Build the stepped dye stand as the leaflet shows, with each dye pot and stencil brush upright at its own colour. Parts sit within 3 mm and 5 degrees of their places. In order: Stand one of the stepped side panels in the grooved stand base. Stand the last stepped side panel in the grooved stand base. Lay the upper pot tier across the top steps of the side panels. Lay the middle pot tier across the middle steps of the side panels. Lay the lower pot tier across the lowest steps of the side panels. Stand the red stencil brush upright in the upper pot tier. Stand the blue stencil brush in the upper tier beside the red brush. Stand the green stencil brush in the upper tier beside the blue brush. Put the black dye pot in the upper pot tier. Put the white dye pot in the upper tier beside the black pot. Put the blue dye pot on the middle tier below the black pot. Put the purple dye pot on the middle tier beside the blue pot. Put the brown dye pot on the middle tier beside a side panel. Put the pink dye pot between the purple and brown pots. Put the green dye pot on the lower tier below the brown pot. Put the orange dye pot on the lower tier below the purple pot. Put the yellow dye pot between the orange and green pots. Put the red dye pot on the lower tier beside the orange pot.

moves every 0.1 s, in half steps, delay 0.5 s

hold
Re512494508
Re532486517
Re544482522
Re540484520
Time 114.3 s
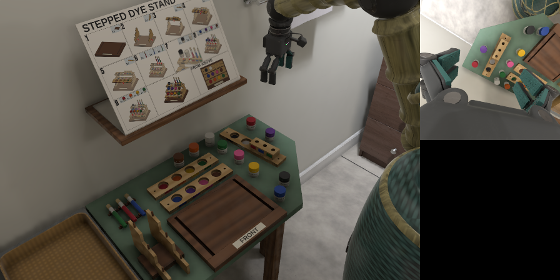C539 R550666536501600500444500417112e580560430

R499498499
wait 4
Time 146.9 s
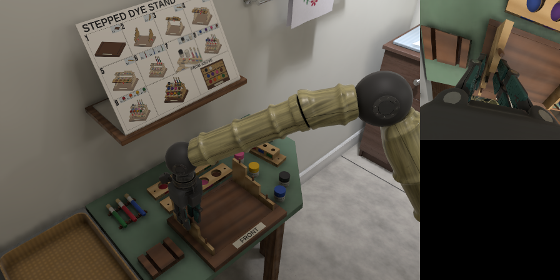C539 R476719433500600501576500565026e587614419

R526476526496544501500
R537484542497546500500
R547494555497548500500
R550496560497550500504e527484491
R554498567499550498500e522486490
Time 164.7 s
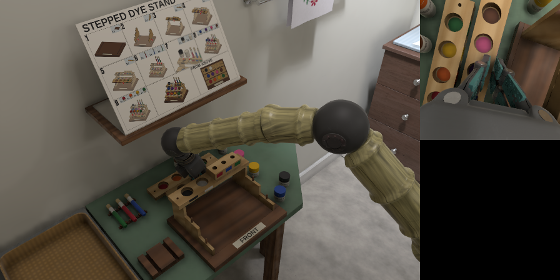C539 R484730481528592528566503425011e564628412

R506410462
R511412456500502497500
R518424452496504495500
R526442446496504495500
R536458440495504497500
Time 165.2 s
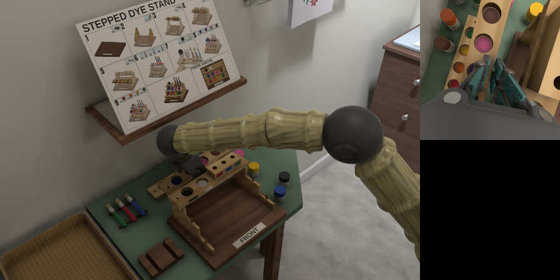C539 R481714476523588542568516429011e567621398

R550474429492504496500e557464490
R560490421489506496500e564462497
R561506426487506497500
R550516431487504497500
R535530451487502497500
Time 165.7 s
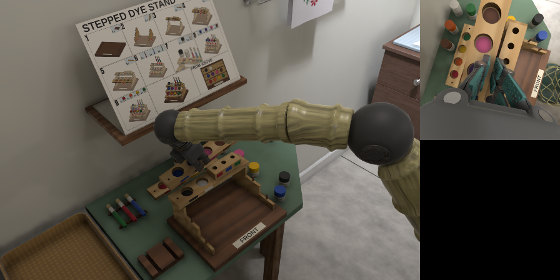C539 R487695462526588540567513427011e577613388

R522542470487502500500
R510550484488500502500
R505552493491500502500
R502538499496500501500
R500524500
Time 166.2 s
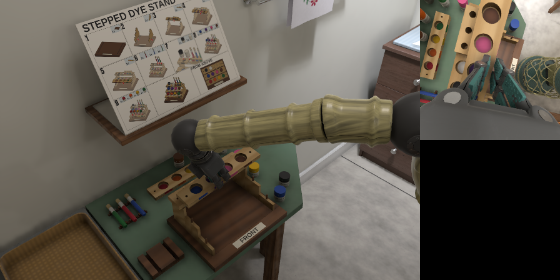C539 R501697444529591530565504424011e590605385

R499508498
R499502498
R500500500
hold
hold
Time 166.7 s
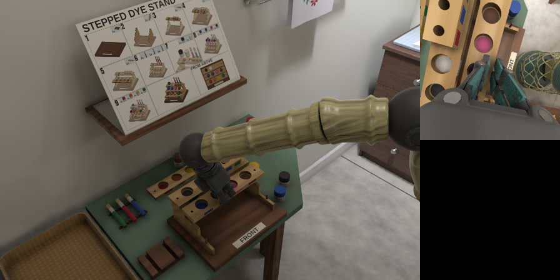C539 R502709442529593524564500423011e589606389

R498504501
R495508504
R495510504
R498508501
R502506499
R502508499
R500508500
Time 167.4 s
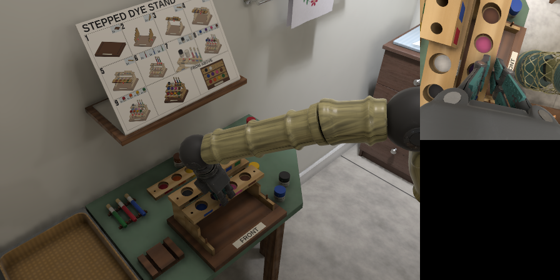C539 R502710442529593524564500424011e588607389

R500508500
hold
hold
hold
R499506498
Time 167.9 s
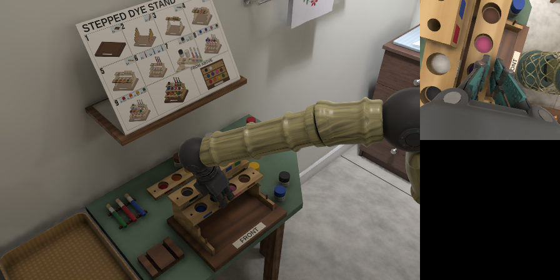C539 R502712442529593524564500424011e587607390

R499512498
R500514500
R500510500
R500506500
hold
